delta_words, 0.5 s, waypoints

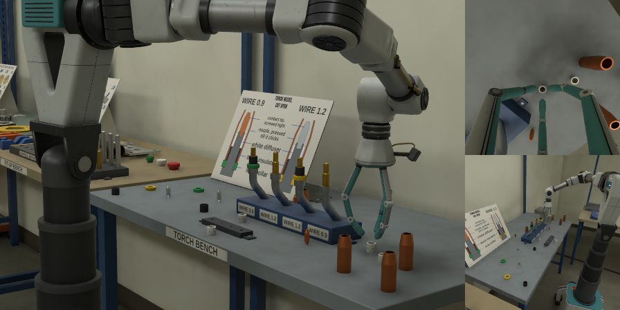R 303 436 1601, 0 100 0, -64 0 -77, 30, tips 0 -22 199, 19 11 200, -19 11 200. Base. Camera 482, 0 17 99, 100 -1 0

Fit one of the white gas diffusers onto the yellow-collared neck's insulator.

R down 31 tipaway 0 open 1t500500500i500500500m500500500 B500500500
